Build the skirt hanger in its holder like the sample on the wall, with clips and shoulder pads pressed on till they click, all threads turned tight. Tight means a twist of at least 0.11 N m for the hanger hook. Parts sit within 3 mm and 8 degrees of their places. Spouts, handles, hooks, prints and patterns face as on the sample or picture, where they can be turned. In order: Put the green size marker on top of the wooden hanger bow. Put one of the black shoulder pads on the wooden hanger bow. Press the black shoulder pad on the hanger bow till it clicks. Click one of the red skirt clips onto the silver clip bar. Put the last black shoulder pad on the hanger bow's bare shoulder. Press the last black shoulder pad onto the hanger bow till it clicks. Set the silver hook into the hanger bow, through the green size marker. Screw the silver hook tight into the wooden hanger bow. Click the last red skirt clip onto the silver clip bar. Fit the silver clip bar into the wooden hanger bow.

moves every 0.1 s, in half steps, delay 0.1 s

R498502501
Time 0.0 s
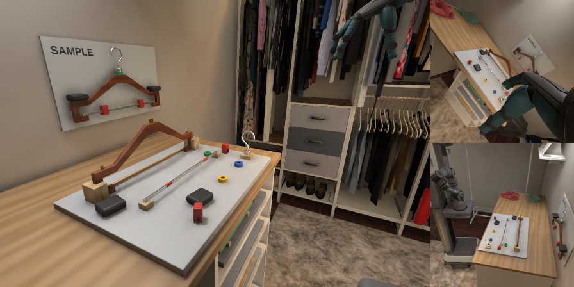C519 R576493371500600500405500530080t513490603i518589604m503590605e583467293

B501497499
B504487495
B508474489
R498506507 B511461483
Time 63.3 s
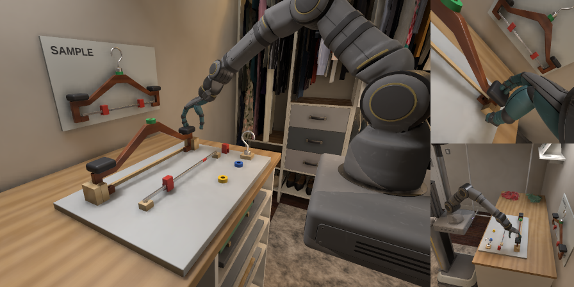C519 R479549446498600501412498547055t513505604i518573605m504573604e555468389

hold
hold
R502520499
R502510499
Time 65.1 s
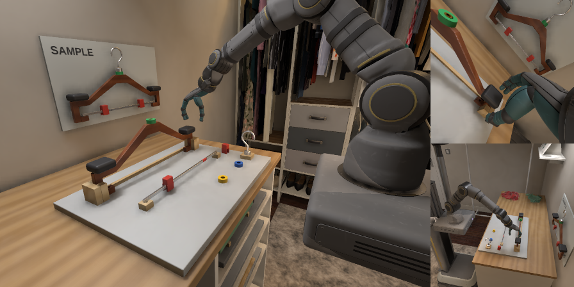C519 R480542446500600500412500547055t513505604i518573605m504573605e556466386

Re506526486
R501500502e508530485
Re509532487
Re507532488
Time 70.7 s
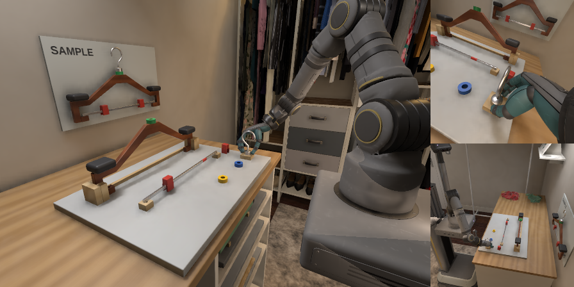C519 R529569434477587457412500548025t513522604i518555605m504565605e580474392

hold
Rm500496499
hold
Rt501511497
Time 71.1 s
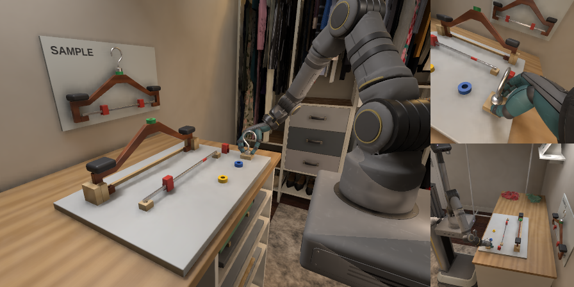C519 R529569433477587457412500548025t513522604i518554604m504564605e580474392

Ri499495499
hold
hold
R497504503
hold
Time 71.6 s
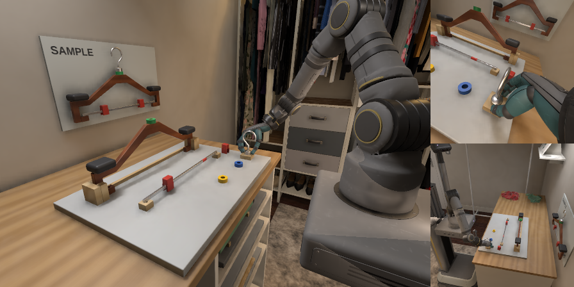C519 R529569433477587457412500548025t512522604i518554605m504564605e580474392

hold
hold
hold
Re480496489
Re463496485
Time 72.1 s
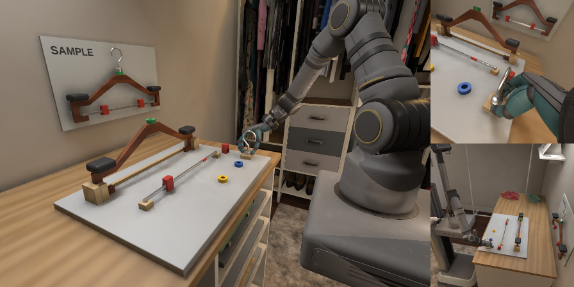C519 R529569434477587457412501548025t513521604i518554605m504564605e580474393

Re447498481
Re443500481
Re441502481
Re438506480
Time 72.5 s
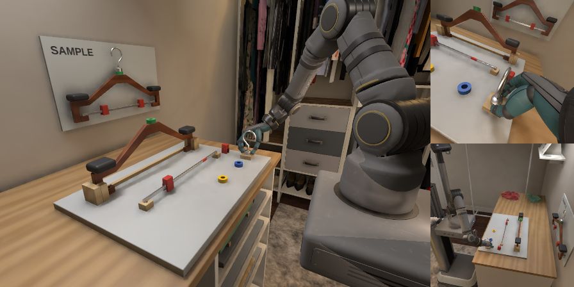C519 R529569434477587457412501548025t513521604i518554605m504564605e573474391

Re436510480
Re434514479
Re432520477
Re429526476
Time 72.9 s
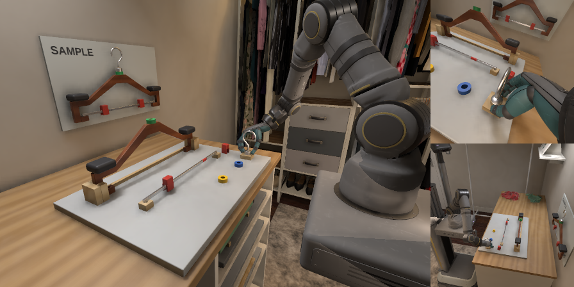C519 R529569434477587457412501548025t513521604i518554605m504564605e562476388

Re425534475
R496494501500502500500e436528472
R492476500502504499500e464504466
R478456496502512501500e495474452
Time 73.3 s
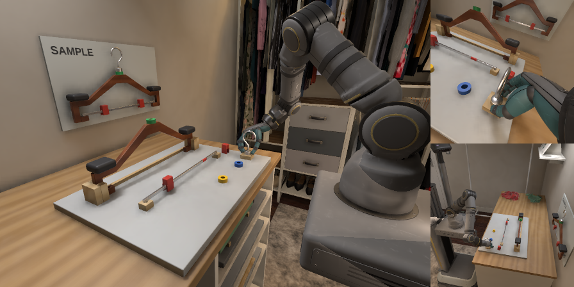C519 R529569434477588457412501548025t513521604i518554605m504564605e550482385

R455448486502522501500t501509498i500493498
R433448477505534503500i500492498
R418448473507542502500
R413448472507546502500m500499500
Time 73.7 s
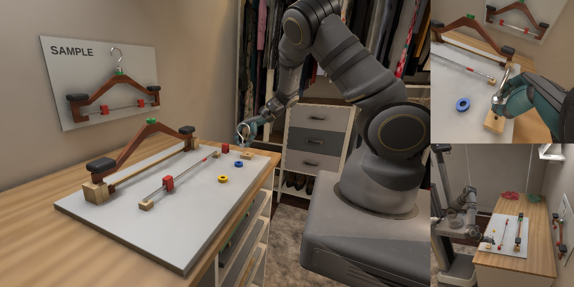C519 R523561432473588462418499557021t512525604i518555605m504561604e550477375

R413448472507548502500
R415450471505548503500
R417452471505548503500
R417454471507548502500e567474459
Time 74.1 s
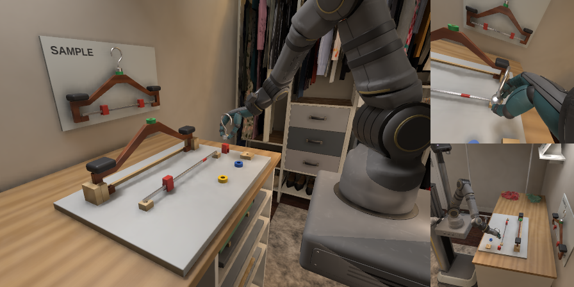C519 R508552428463589474437496577021t512524604i518555605m504560604e559467360

R416456473506548500500t502508498i499491497e544484463
R416458473507548502500e492504434
R415454476509548504500e430538382
R412452474509548504500e383586333
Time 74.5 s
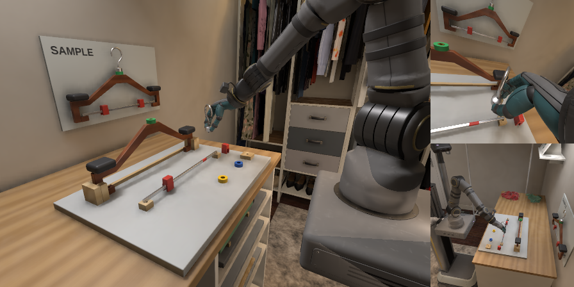C519 R494544423457590488461493592020t512524604i518555605m504560604e567464353

R412448473509548504500
R413450470507548504500
R415452471507548504500
R415456471507550504500
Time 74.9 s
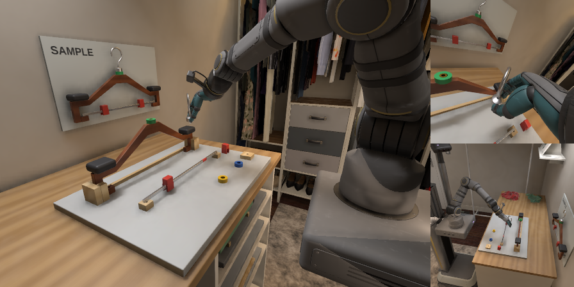C519 R479534419455589505487487598021t512524604i518555605m504560604e547482326

R416460473507550502500
R418466473507550502500
R421476476507548502500
R428486478507548504500
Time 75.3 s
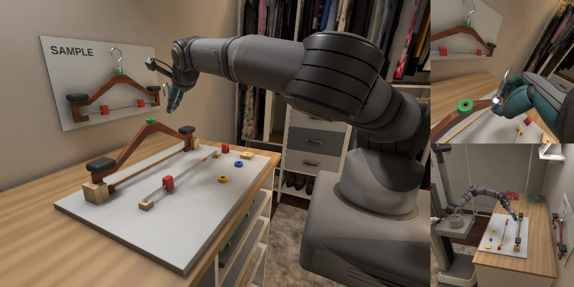C519 R465526414457588522515483597021t512524604i518555605m504560604e534506320

R439502482505546505500
R455516486505542505500
R471528491505532503500
R486530495502522501500
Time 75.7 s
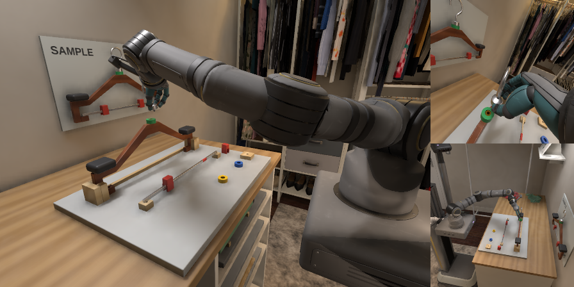C519 R454525411464586536541480589021t512524604i518555605m504560604e526515329

R496522499501512502500t503509498
hold
R501504502
hold
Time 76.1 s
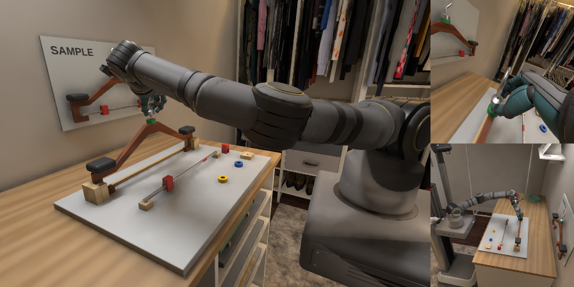C519 R452529410467585541550479584021t513524604i517555605m504560604e524518334

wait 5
R502500501
R505500503
hold
R502502501
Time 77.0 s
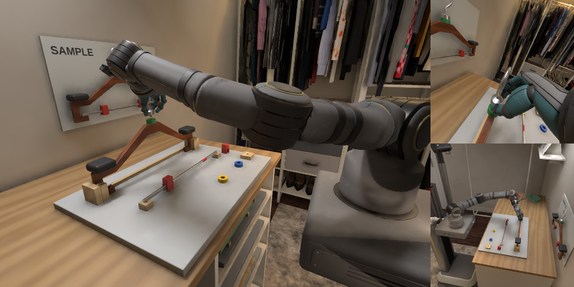C519 R452529411467585541550479584021t513524604i517555605m504560604e524518334

hold
hold
R502506499
R503510497
R503512497
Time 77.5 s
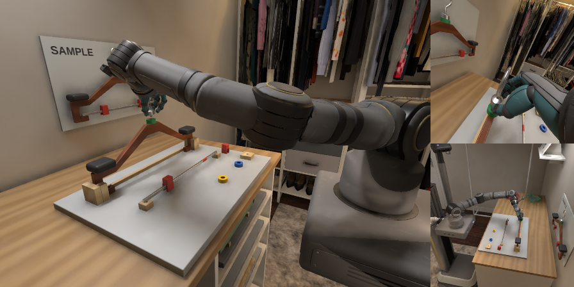C519 R452529410467585541550479584021t513524604i517555605m504560604e524518333

R502512499
R500508500
R499506498
R499504496
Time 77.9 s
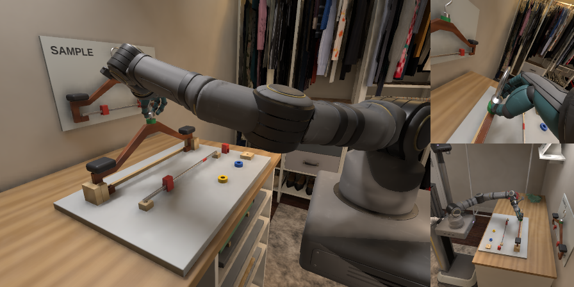C519 R452530410467585541550479584021t513524604i517555605m504560604e524518332

R499504496t501508498i500491498
R499504498497500503500
R501504502489500507500
R502504506480500512500
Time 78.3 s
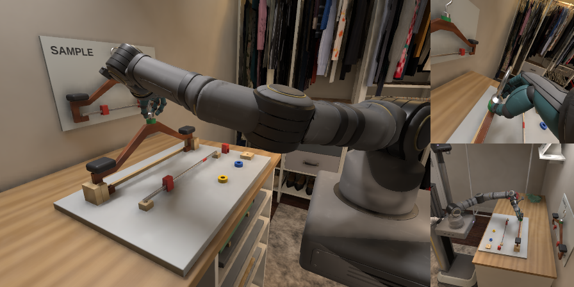C519 R452531409466585540551480584021t513524604i518555605m504560604e524518332

R505506509475500513500
R505506511475500513500
R507506509480500510500
R504502505
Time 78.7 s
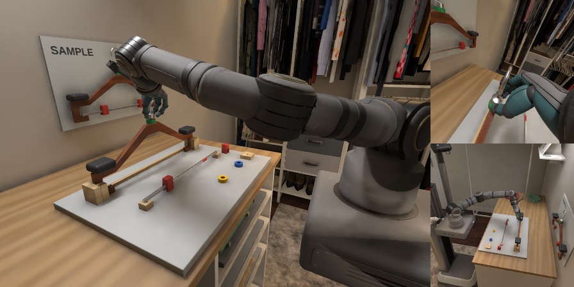C519 R453531410460587529552495586020t513525604i518555605m504560604e525514333

R503500503495500504500
Re499500502
hold
hold
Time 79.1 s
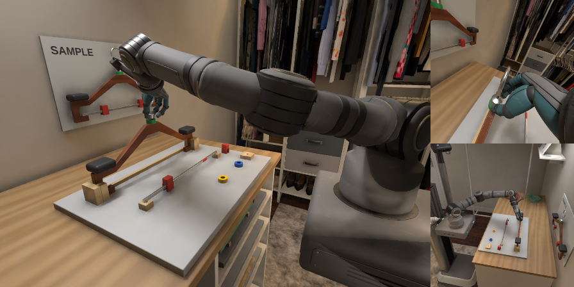C519 R453531410458587525552500586021t512524604i518555605m504560604e525513334

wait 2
R501504502
R501506502t501506499i499493498
Rt500502500i500497499
R502506501t500499500i500501500m500501500
Rt500499500i500502500m500502500
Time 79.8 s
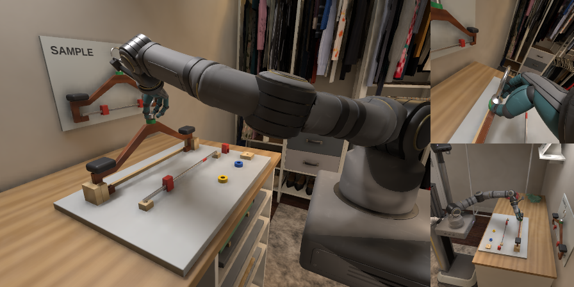C519 R453532410458587526552499586022t512523604i518555605m504560604e525514334

Rt500498500i500502500m500503500
Rt500498500i500502500m500503500
Rt500496500i500504500m500503500
Rt500495500i500505500m500501500
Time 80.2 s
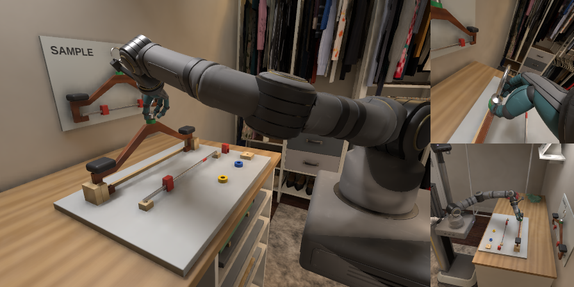C519 R453532410458587526552500586026t512521604i518558605m504563604e525514333

hold
Rm500498501
R502500501t501497500i500503500m500500501
R510488499499496498500t501492500i500508500m500506501
R520476497499492496500t500486500i500513500m500512500
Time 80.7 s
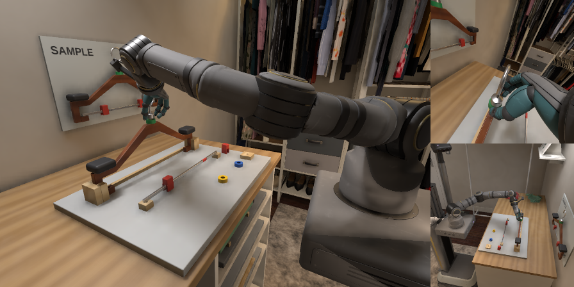C519 R453532410458587526552500586033t512517604i518562605m504563605e525514333

R523470500500480494500t500482500i499517500m500517500
R522472504501470489500t500485500i499514500m500514500
R515478508503460487500
R511482509502456485500
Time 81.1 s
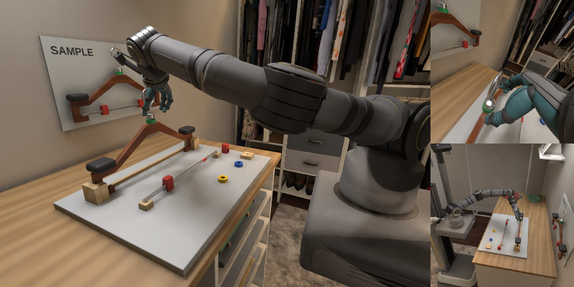C519 R456527410459589522543498590066t512500605i518579606m504579606e527510330

R508486508502454485500
R506488507504454484500e517466493
R504488505506454486500e515468496
R500488506508454485500
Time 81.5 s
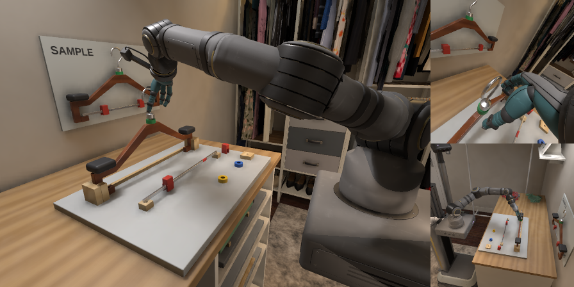C519 R457524411463592513518494598074t513496604i517583606m504582606e530504328

R497488505509454487500
R497488505509454487500
R497490503511454489500
R496490501511454489500
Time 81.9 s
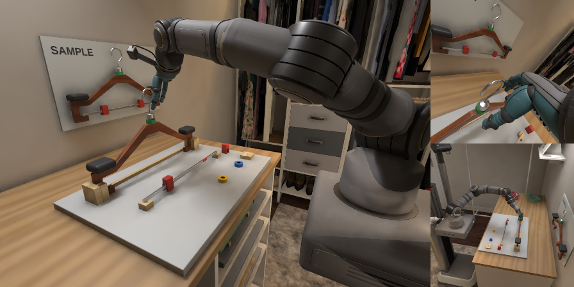C519 R457522411467594508490488599074t513496604i517583606m504582606e533499328

R494492502511454489500
R494490502511454489500
R494492502513454488500
R494490500513454488500e518462522
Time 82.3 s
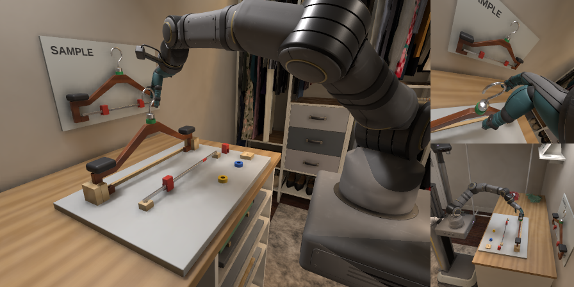C519 R456520411472596506463483591074t513496604i517583606m504582606e536492330

R492492500514454490500
R492492500512454490500
R492492500512454490500
R492492500512454490500
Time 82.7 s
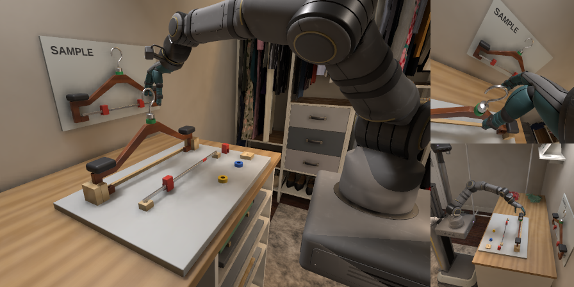C519 R455518411477597507439480577074t513496604i517583606m504582606e539485334

R492492500514456490500
R492492500514458490500
R494492500510466491500
R496494499507474494500
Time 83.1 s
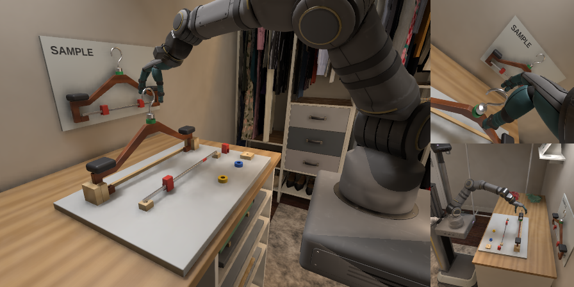C519 R454517410481598509420479556074t513496604i517583606m504582606e542480340

R498498501503484497500
R500502500502492499500
R501502502
hold
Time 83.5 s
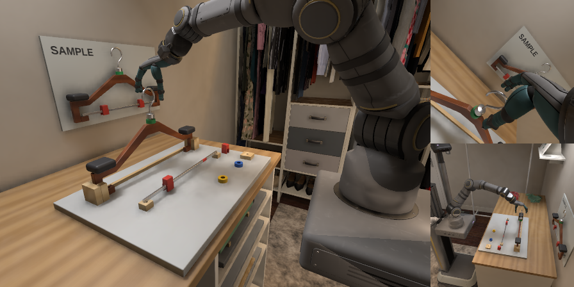C519 R453516410482598510413479546074t513496604i517583606m504582606e543478343

hold
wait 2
R480500510
R458498514
R438500509
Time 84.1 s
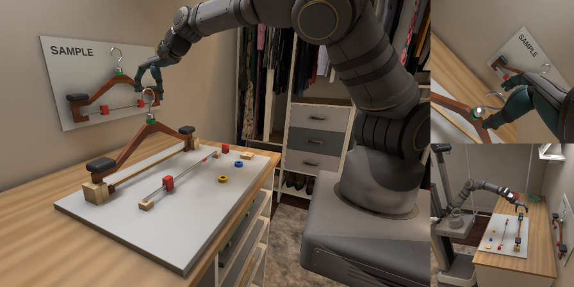C519 R452515411482598510413479546074t513496604i517583606m504582606e543479343

R429502499
R428502503
R434502516
R454504537
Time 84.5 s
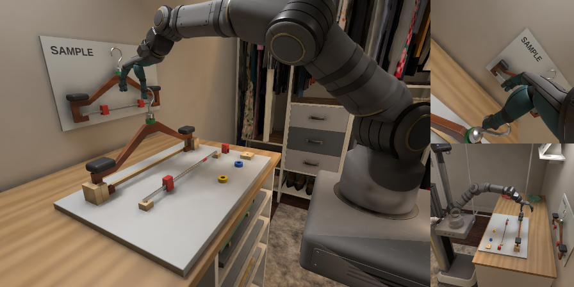C519 R440515411482598510413480546075t512495604i517583606m504582606e535486349

R480504549
R514502552e498508532
R542502547t500503501
R562500531
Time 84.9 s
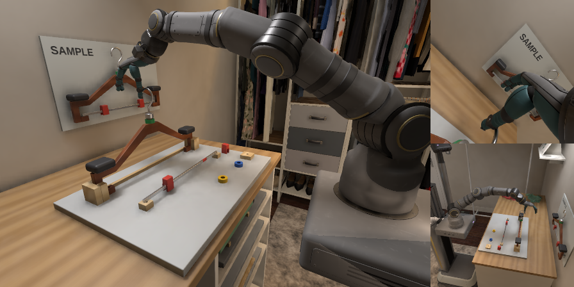C519 R437515418482598510413480546075t514495604i517583606m504582606e531492359

R574500511
R566502484
R550504463
R520504451t499498499
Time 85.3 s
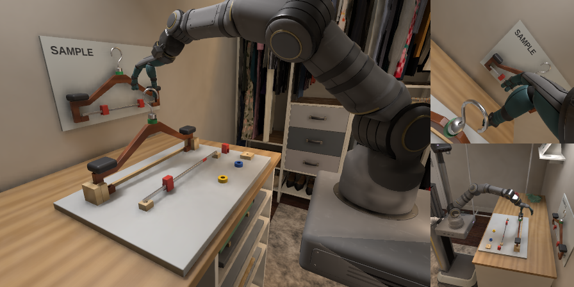C519 R448515420481598510414479546071t513499605i517583606m504582606e536485353

R490502449t500497499
R459502457t500497499
R438502471t501497499
R431504496500502500500
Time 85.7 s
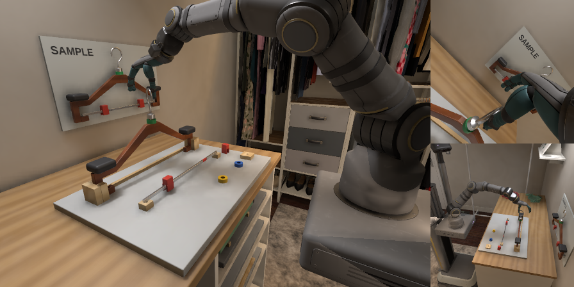C519 R446515412482598510413479546074t510496604i517583606m504582606e538482347

R434504518t503499500
R457504539
R483504550t504502501
R516504552t503504501
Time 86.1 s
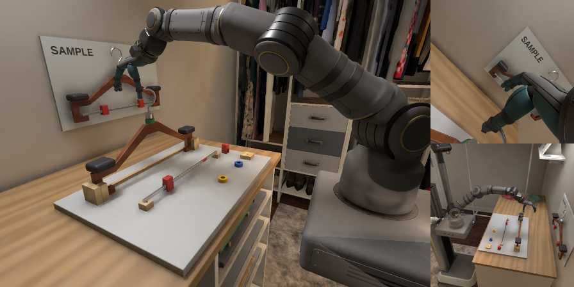C519 R436515414482598510414480546078t512492603i517583606m504582606e531491355

R544502546e513480503
R564500530t499505501e526460472
R574500511
R566500482t497501501
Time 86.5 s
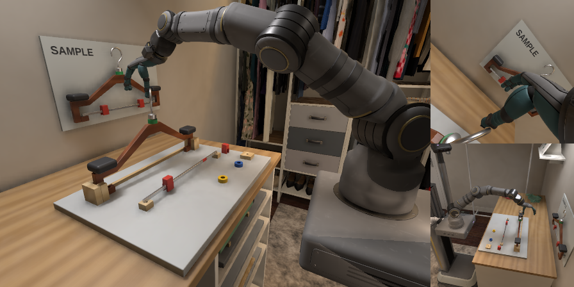C519 R442515421482598510414479546072t516498605i517583606m504582606e532489357

R550504461t497498500
R517504450
R488504447t499497499
R455502458t500497499
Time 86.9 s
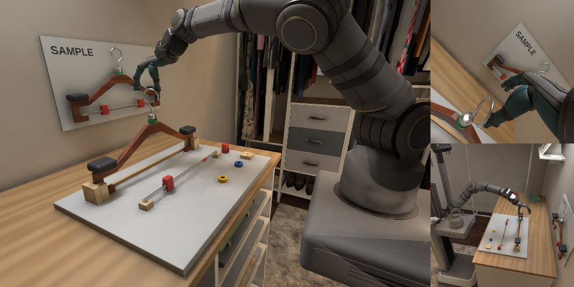C519 R449515415481598510414479546072t511498605i517583606m504582606e539482348

R437502474t502497499
R429502499
R437504521t503499500
R459504540
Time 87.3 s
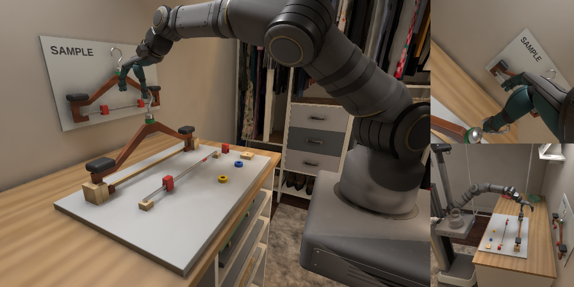C519 R439515411482598510414479546076t510493604i517583606m504582606e534487349

R485504552t504503501
R519504553
R546502545t501505501
R568502527t499505501e529458471
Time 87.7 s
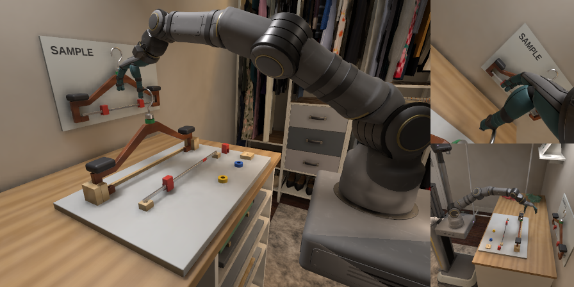C519 R437515419482598510414479546076t516494604i517583606m504582606e531492359

R574500505t498503501e537450454
R564502478t497501500
R545502461
R513504449t498497499
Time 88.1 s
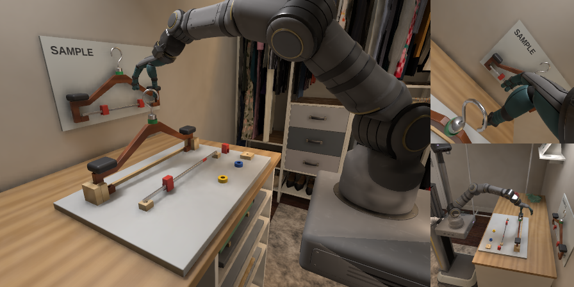C519 R448515419481598510414479546070t513500605i517583606m504582606e536484352

R484504448
R454502461t500496499
R435502476
R430502501t502498500
